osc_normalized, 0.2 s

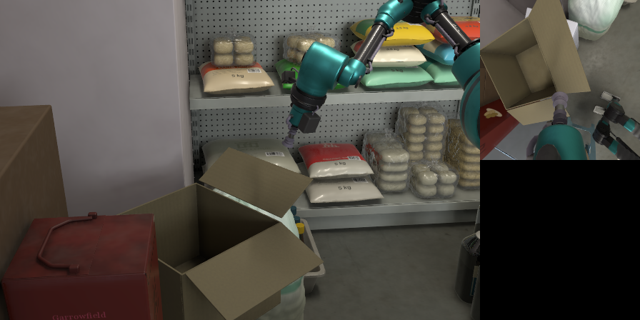R 475 -294 883, 30 -18 -94, -84 -52 -17, 40. Camera 645 762 1304, -6 -92 -39, -100 8 -1

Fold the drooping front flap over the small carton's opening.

[0.007, 0.237, -0.295, -0.049, -0.032, 0.814, -1.00]
